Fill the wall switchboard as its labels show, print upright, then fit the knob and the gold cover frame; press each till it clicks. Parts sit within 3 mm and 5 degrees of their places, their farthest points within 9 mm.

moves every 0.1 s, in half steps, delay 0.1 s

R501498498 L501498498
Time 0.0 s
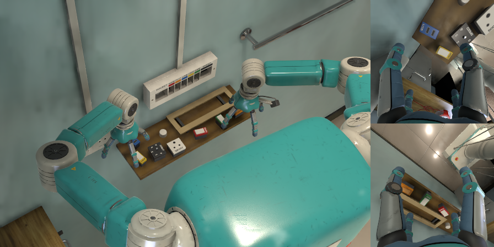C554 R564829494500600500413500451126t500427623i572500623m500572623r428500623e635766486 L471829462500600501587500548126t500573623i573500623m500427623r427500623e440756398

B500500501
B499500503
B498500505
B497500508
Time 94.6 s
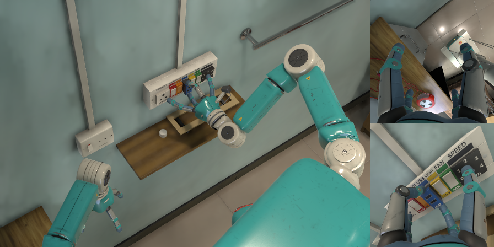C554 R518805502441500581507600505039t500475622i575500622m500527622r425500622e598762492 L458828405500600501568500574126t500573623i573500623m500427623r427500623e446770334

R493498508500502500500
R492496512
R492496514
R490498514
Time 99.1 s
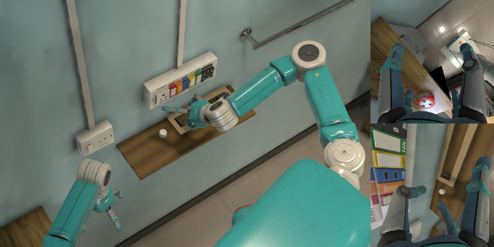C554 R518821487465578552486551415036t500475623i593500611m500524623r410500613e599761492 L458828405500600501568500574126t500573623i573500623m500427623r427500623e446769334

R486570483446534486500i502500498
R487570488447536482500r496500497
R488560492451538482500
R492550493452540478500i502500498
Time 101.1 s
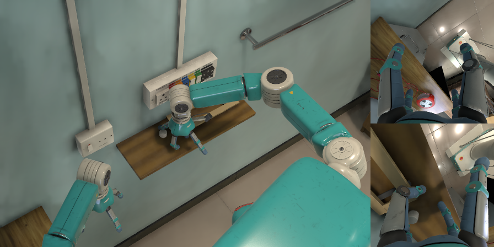C554 R515851482506600496443500418037t500475623i592500612m500525623r410500614e582780485 L458828405500600501568500574126t500573623i573500623m500427623r427500623e446769334

R523496471r495500496
R527498464
R524498467r496500497
R517496476r497500497
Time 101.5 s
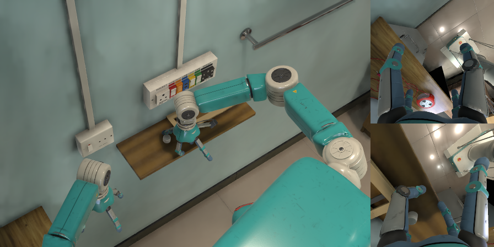C554 R520851476506600496443500418037t500475623i592500612m500525623r406500610e587780487 L458828405500600501568500574126t500573623i573500623m500427623r427500623e446769334

R508494488r498500498
R501490496
R495476503501488504500
R483464510504474509500
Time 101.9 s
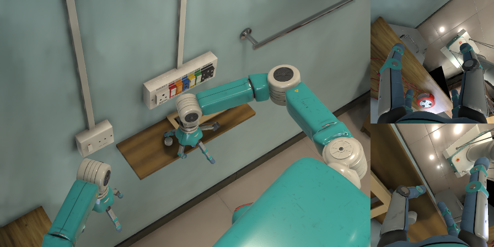C554 R520849475505600497446500416037t500475623i592500612m500525623r404500609e587779487 L458828405500600501568500574126t500573623i573500623m500427623r427500623e446769334

R455470526504460514500
R430482540505450518500
R435492537506456514500
R455498526507468510500
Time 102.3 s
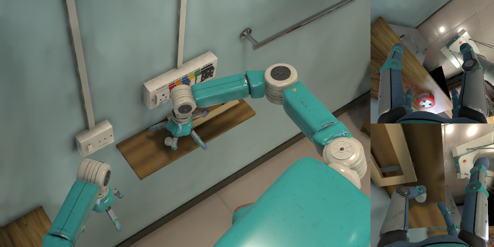C554 R508845482494600500475499403037t500475623i592500612m500525623r404500609e582778485 L458828405500600501568500574126t500573623i573500623m500427623r427500623e446769334

R478500512504482507500
hold
hold
hold
R499506502e494498498
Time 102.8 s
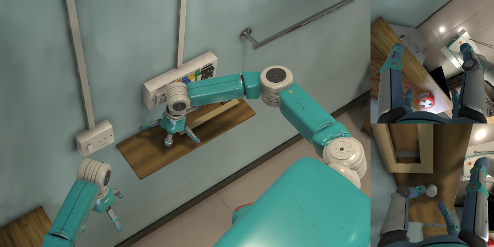C554 R505845484491600502483500401037t500475623i592500612m500525623r404500609e581778485 L458828405500600501568500574126t500573623i573500623m500427623r427500623e446769334

R496516501
R496518501
R500520500
R502514499
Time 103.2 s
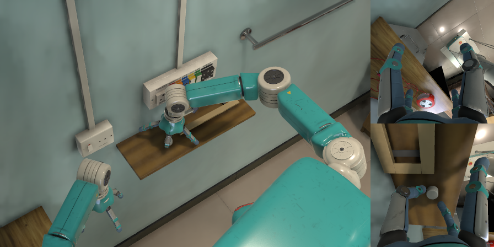C554 R504848484491600502483500401037t500475623i592500612m500525623r404500609e579779484 L458828405500600501568500574126t500573623i573500623m500427623r427500623e446769334

R501510498
R501504498
hold
hold
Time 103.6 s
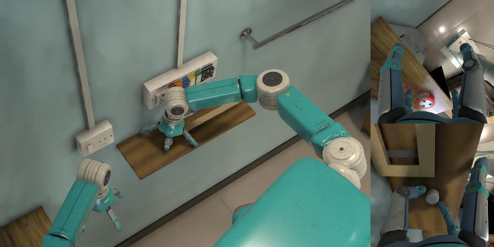C554 R504851484491600502483500401037t500475623i592500612m500525623r404500609e579781483 L458828405500600501568500574126t500573623i573500623m500427623r427500623e446769334

Rt500504500m500496500
Rt500511500m500488500
Rt500511500
Rt500503499m500496498
Rt500510494i502500498m500484491r503500502
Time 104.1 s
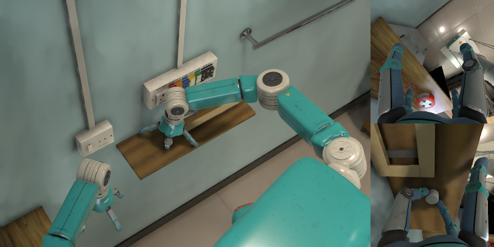C554 R504851484491600502483500401023t500482624i592500612m500518624r404500609e579781483 L458828405500600501568500574126t500573623i573500623m500427623r427500623e446769334

Rt500519488i499500500m500472481r505500504
Rt500525484i497500502m500467476r505500504
Ri496500503r505500504
Ri497500502r505500504
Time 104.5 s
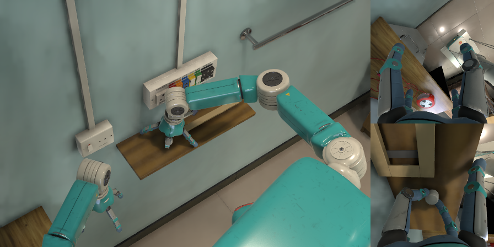C554 R504851484491600502483500401019t500483622i588500616m500516622r408500612e579781483 L458828405500600501568500574126t500573623i573500623m500427623r427500623e446769334

Rr506500504
Rr506500504
R501496498502498501500i501500499r506500504
R502488499508490507500r506500503
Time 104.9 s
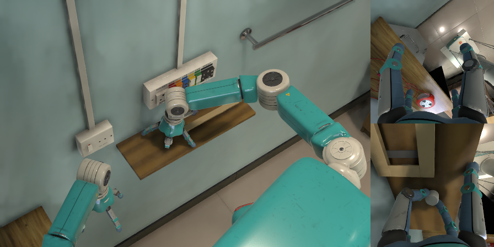C554 R504851484491600502483500401019t500484622i583500619m500516622r415500617e579781483 L458828405500600501568500574126t500573623i573500623m500427623r427500623e446769334

R506476500519480514500r506500503
R516464501532468520500r506500503
R524454503541458524500
R538444507547456524500r504500502
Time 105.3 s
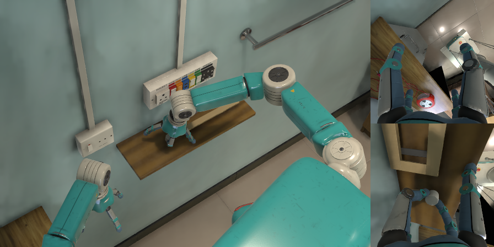C554 R506846485478596517501518402019t500484622i581500620m500516622r421500620e588775488 L458828405500600501568500574126t500573623i573500623m500427623r427500623e446769334

R549436512550458521500
R558430517553460518500
R565430521556460516500
R567430526559464513500
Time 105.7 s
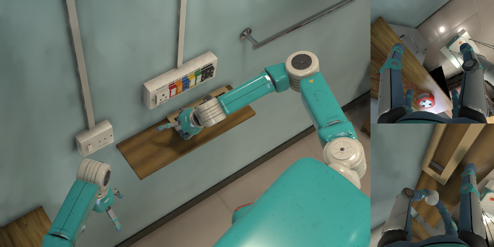C554 R514834488458582539522551417019t500484622i581500620m500516622r424500622e601769492 L458828405500600501568500574126t500573623i573500623m500427623r427500623e446769334

R569434528562468510500
R568436532564472508500
R564436537565476506500
R559440542568480503500
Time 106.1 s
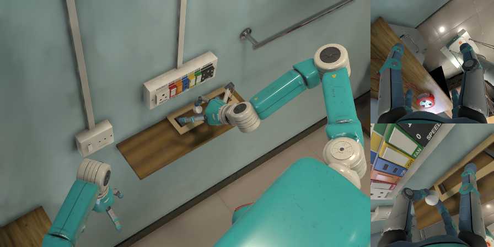C554 R530817496439551560534586462019t500484622i581500620m500516622r424500622e626761493 L458828405500600501568500574126t500573623i573500623m500427623r427500623e446769334

R550450544568484501500
R531462542568488501500
R515472540568492501500
R501484534556496500500
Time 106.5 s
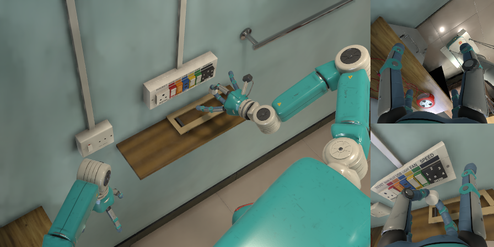C554 R539807506431517571535593513019t500484622i581500620m500516622r424500622e635763491 L458828405500600501568500574126t500573623i573500623m500427623r427500623e446769334

R493492523542498500500e480518505
R495496511522500502500
hold
R502498499500500500500m500469478
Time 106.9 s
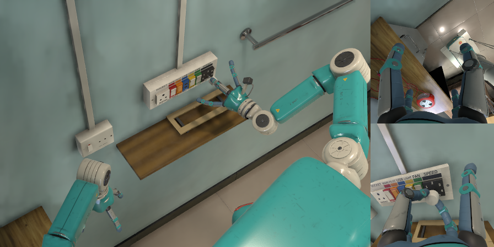C554 R539806511431498572535586536019t500484622i581500620m500516622r424500622e632765492 L458828405500600501568500574126t500573623i573500623m500427623r427500623e446769334

hold
R500496500
R497496503
R496496507
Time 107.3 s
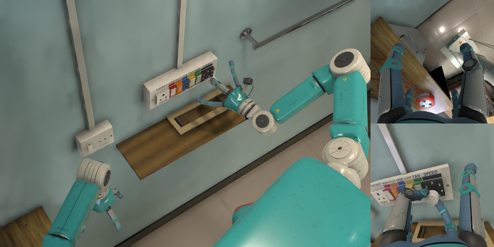C554 R539806511430498572535586536019t500484622i581500620m500516622r424500622e632765492 L458828405500600501568500574126t500573623i573500623m500427623r427500623e446769334

R496496507
R496496505
R497496503
R496496505
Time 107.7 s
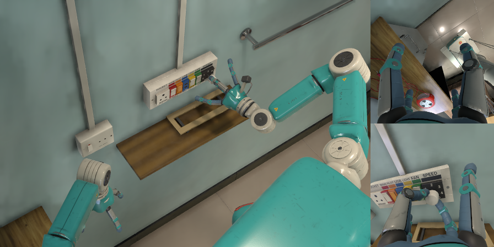C554 R537805512431498572535586536019t500484622i581500620m500516622r424500622e631765492 L458828405500600501568500574126t500573623i573500623m500427623r427500623e446769334

R496496507
R496498507
R496498507
R496496507
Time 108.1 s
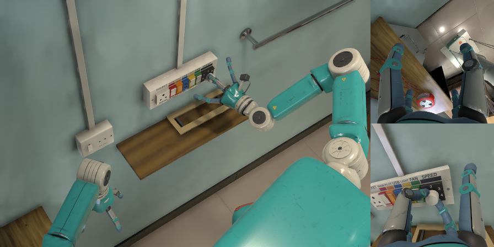C554 R536805514431498572535586536019t500484622i581500620m500516622r424500622e631765492 L458828405500600501568500574126t500573623i573500623m500427623r427500623e446769334

R497496503
R499496502
hold
hold
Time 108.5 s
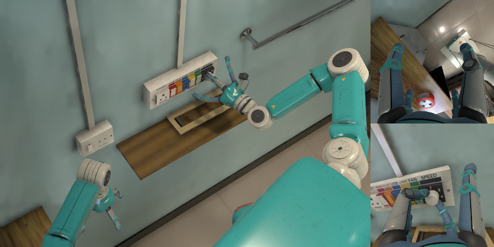C554 R536805515430498572535586536019t500484622i581500620m500516622r424500622e630765492 L458828405500600501568500574126t500573623i573500623m500427623r427500623e446769334

Rt500518489i503500498m500475485
R501496498t500507497i501500499m500491496
Rt500499500i501500500m500501500
Rt500498500i501500500m500501500
Rt500497500m500502500
R502498499t500496500m500503500
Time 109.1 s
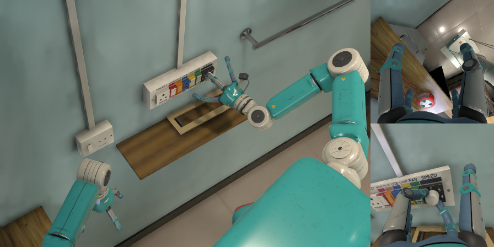C554 R536805515431498572535586536024t500482622i580500620m500519622r424500622e630765492 L458828405500600501568500574126t500573623i573500623m500427623r427500623e446769334

R507498490500506500500t500494500i506500496m500505500r490500495
R512498479501514498500t500495501i511500493m500505501r486500492
R513494477501520498500i510500493r485500491
R511492478500522500500i512500491r489500492
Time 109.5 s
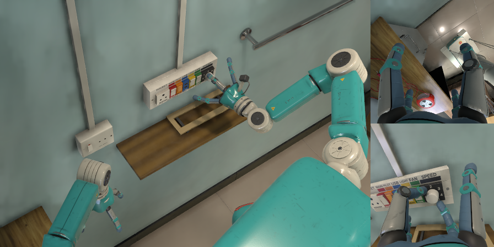C554 R537805512436499577538586534034t500476623i584500618m500523623r415500617e628767493 L458828405500600501568500574126t500573623i573500623m500427623r427500623e446769334

R500482479500514500500r492500494
R492470483m500501500r495500495
R490472491i503500497r496500497
R492482498i503500497
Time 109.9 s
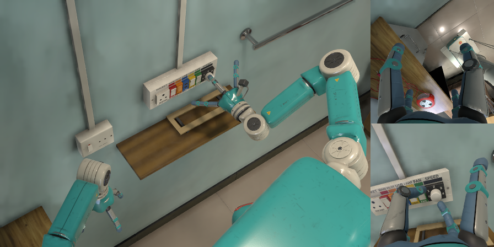C554 R537801509442499582541586530036t500475623i592500612m500525623r406500610e625767493 L458828405500600501568500574126t500573623i573500623m500427623r427500623e446769334

R493492504i503500497
R491494510i505500496
R492496512
R494496513
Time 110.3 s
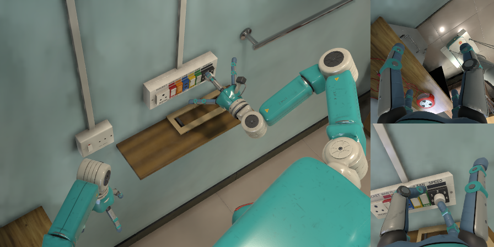C554 R535800510442499582541586530036t500475623i592500612m500525623r403500608e624767493 L458828405500600501568500574126t500573623i573500623m500427623r427500623e446769334

R491496516m500501501
R488494519m500502502
R485494523
R484492525m500505504
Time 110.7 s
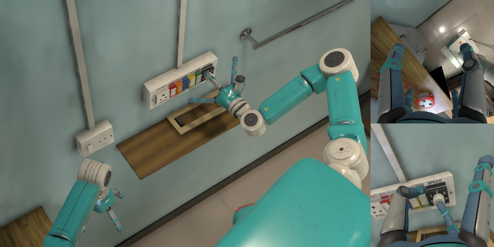C554 R535801511442500582542586529033t500475623i596500609m500521620r404500608e624766493 L458828405499600501568500574126t500573623i573500623m500427623r427500623e446769334

Rm500507505
Rm500508506
Rm500509507
Rm500510508
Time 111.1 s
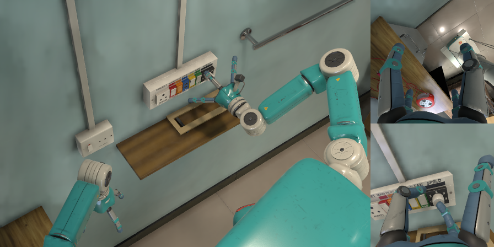C554 R535801511443501582542586529033t500475623i596500609m500521619r404500608e624766493 L458828405499600501568500574126t500573623i573500623m500427623r427500623e446769334

R486490519m500511508
R496492507502500501500m500512509
R506496493500500500500m500513508
R512500489e506498500
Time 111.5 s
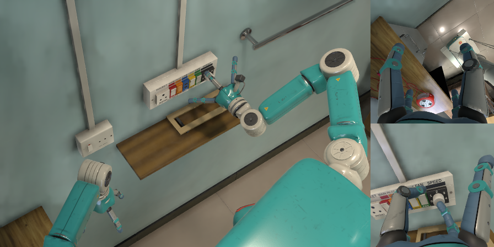C554 R535800510443502582543586528035t500475623i596500609m500523623r404500608e624766493 L458828405499600501568500574126t500573623i573500623m500427623r427500623e446769334

R514502487m500511503e500496500
R510496488m500501500e502496501
R504496493m500494496
Rm500492496
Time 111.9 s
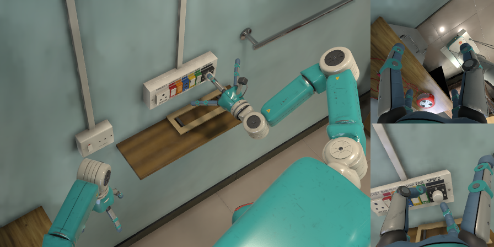C554 R537800508443501582542586528045t500475623i596500609m500533627r404500608e625765493 L458828405500600501568500574126t500573623i573500623m500427623r427500623e446769334

hold
Rm500497498
hold
hold
R502498499
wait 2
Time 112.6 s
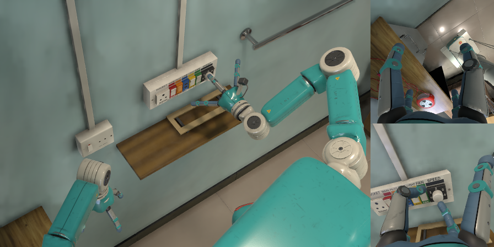C554 R537801508443501582542586528037t500475623i596500609m500525623r404500608e625766493 L458828405500600501568500574126t500573623i573500623m500427623r427500623e446769334

Rt500499500m500501500
Rt500487503i502500498m500513503r499500498
Rt500459502i505500495m500541502r496500496
Rt500437489i508500491m500565488r493500492
Rt500437476i508500491m500564477r491500491
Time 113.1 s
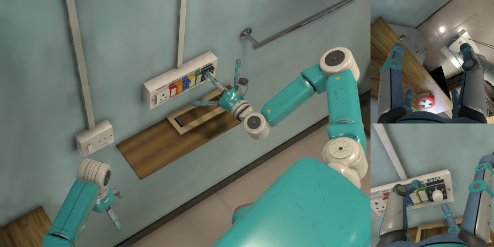C554 R537801508443501582542586528109t500438626i599500606m500560626r402500607e625766493 L458828405500600501568500574126t500573623i573500623m500427623r427500623e446769334

Rt500459475i506500493m500546472r493500492
Rt500479482
hold
hold
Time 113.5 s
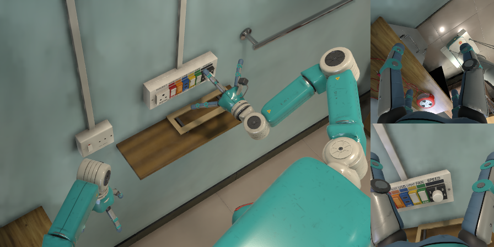C554 R537801508443501582542586528126t500396601i603500602m500604601r396500600e625766493 L458828405500600501568500574126t500573623i573500623m500427623r427500623e446769334

R504496493485500508500t500501502i499500502m500496504r503500504
R508498488466502517500t500512510i490500508m500488510r512500510
R514500481446508528500i489500509m500489509r512500510
R517504478432512534500t500511508i487500509m500495504r513500509
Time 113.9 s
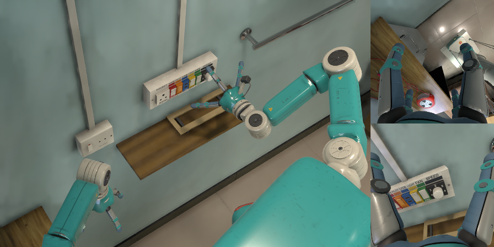C554 R539801506444514581531595506126t500405608i595500609m500593611r405500609e627764493 L458828405500600501568500574126t500573623i573500623m500427623r427500623e446769334

R520512475427518537500t500507505i489500508m500500499r511500508
R523524471427522537500t500506504i495500503r505500503
R522534473427528535500t500505504i495500504m500514486r505500504
R519542478428534531500t500505504i497500502r503500502e509500498 Le500502500
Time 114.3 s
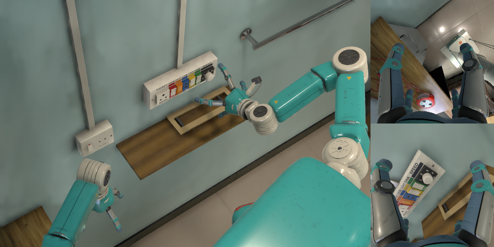C554 R543808500448542574501587451126t500413614i586500615m500592612r414500615e632764492 L458828405500600501568500574126t500573623i573500623m500427623r427500623e446769334

R515548486431540530500t500502501i495500503m500510491r505500503e504506501
R511552491431544528500t500511505i481500508m500494505r519500508e500510500
R505554497434548527500t500501501i499500500m500498501r501500500
R501552504437552523500m500490506
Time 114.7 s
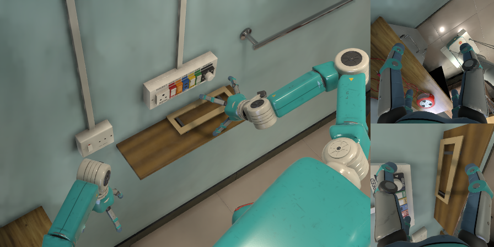C554 R545820498458568561463549421126t500420618i575500621m500596609r425500621e633766492 L458828405500600501568500574126t500573623i573500623m500427623r427500623e446769334

R497552510438556519500m500491506
R496554513442560514500m500489508
R491552516445564511500t500509504i488500506m500491506r512500506
R491550518448566508500t500501500i501500500m500495503r499500500
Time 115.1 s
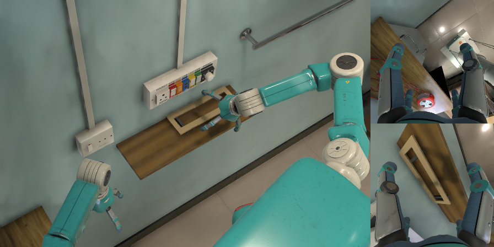C554 R544833501472587541425507434126t500418618i581500618m500585616r419500618e629772492 L458828405500600501568500574126t500573623i573500623m500427623r427500623e446769334

R490546520451568502500t500499499
R491542518452570499500
R492534514456572493500
R492526512461572491500
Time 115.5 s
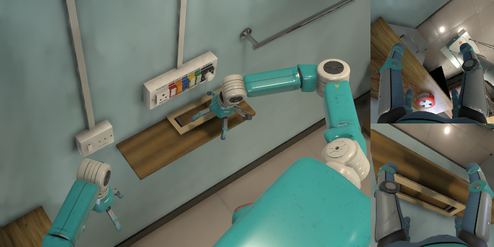C554 R542843504489598518402492483126t500417617i582500617m500583617r418500617e620779492 L458828405500600501568500574126t500573623i573500623m500427623r427500623e446769334

R495518509470560489500
R499512504479542492500
R502504501491522495500
hold
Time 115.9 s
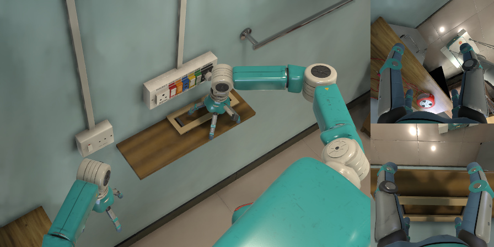C554 R542846505498600503402498517126t500417617i583500617m500583617r417500617e614782492 L458828405500600501568500574126t500573623i573500623m500427623r427500623e446769334

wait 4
R502498501
hold
hold
hold
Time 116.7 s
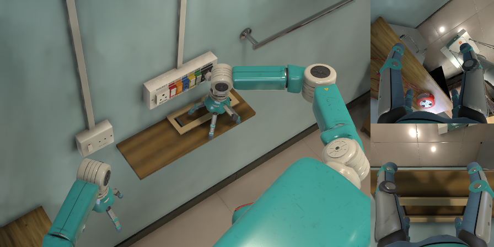C554 R542846505498600503402498517126t500417617i583500617m500583617r417500617e614782492 L458828405500600501568500574126t500573623i573500623m500427623r427500623e446769334

R500512500e498500499
R502526499
R504532495
R507532490
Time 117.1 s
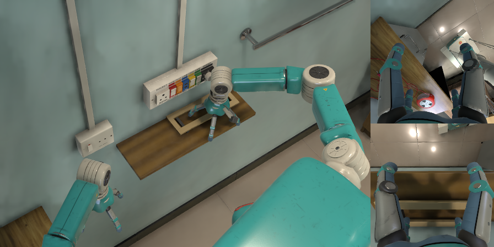C554 R542851505498600503402498517126t500417617i583500617m500583617r417500617e613784492 L458828405500600501568500574126t500573623i573500623m500427623r427500623e446769334

R514520481
R519506472503500503500
R524500467505500504500
R524500467505500504500
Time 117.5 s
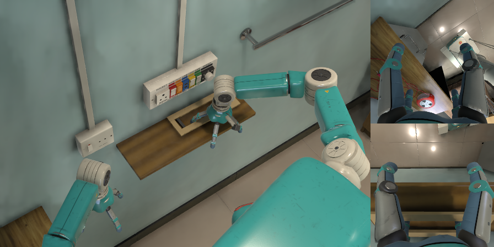C554 R546854500497600505402496517126t500417617i583500617m500583617r417500617e618785491 L458828405500600501568500574126t500573623i573500623m500427623r427500623e446769334

R522500469505500504500
R522500469505500504500
R524500469505500506500
R524500469505500506500
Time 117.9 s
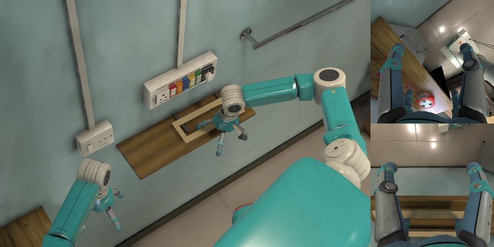C554 R550855493494599509402492517126t500417617i583500617m500583617r417500617e624785491 L458828405500600501568500574126t500573623i573500623m500427623r427500623e446769334

R517500476503500503500
R511500482502500501500
R505498491502500501500
R503498497
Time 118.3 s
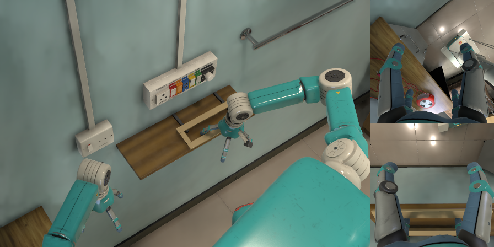C554 R553856490492599511402490517126t500417617i583500617m500583617r417500617e627785491 L458828405500600501568500574126t500573623i573500623m500427623r427500623e446769334

hold
hold
R497484503
R493470510
R486464521
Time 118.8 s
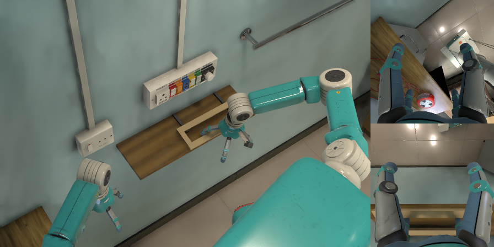C554 R552854490492599511402490517126t500417617i583500617m500583617r417500617e627783491 L458828405500600501568500574126t500573623i573500623m500427623r427500623e446769334

R478466531
R472474540502498501500
R468482545
R472490540
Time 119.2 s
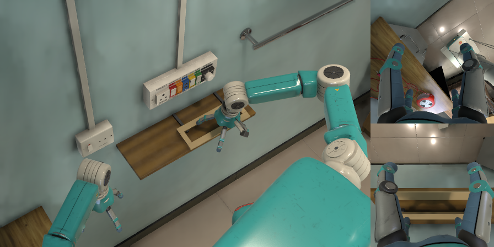C554 R547848498492599512402490516126t500417617i583500617m500583617r417500617e622782492 L458828405500600501568500574126t500573623i573500623m500427623r427500623e446769334

R478494531
R489496518
hold
hold
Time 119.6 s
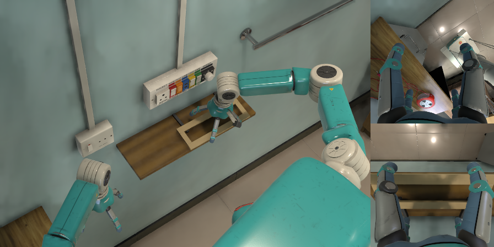C554 R543847504492599512402490516126t500417617i583500617m500583617r417500617e619782492 L458828405500600501568500574126t500573623i573500623m500427623r427500623e446769334

hold
hold
R498508499503500503500
R496518501505500506500
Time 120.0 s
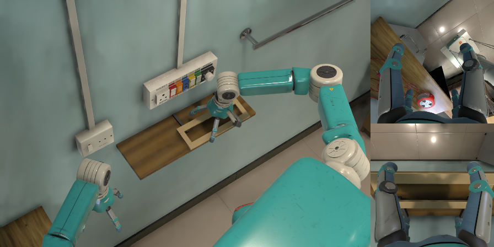C554 R543848504491599513402489516126t500417617i583500617m500583617r417500617e619783492 L458828405500600501568500574126t500573623i573500623m500427623r427500623e446769334

R496520499
R498516501
R499512502502500501500
R502506501
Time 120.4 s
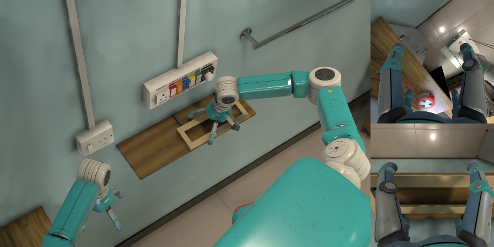C554 R542852504489598514402487516126t500417617i583500617m500583617r417500617e618785491 L458828405500600501568500574126t500573623i573500623m500427623r427500623e446769334

hold
R501498498
R500498500
hold
Rt500503502i496500502m500497502r504500502
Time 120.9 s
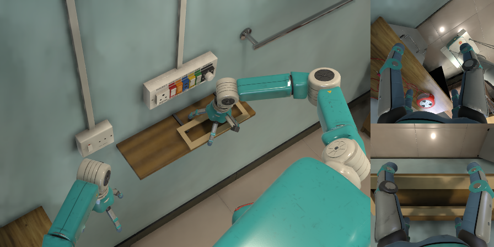C554 R542853505489598515402487516126t500417617i583500617m500583617r417500617e618785491 L458828405500600501568500574126t500573623i573500623m500427623r427500623e446769334

Rt500511506i489500506m500489506r512500506
Rt500511506i489500506m500489506r511500506
Rt500510504i490500504m500489505r509500504
Rt500506502i491500502m500491503r509500502
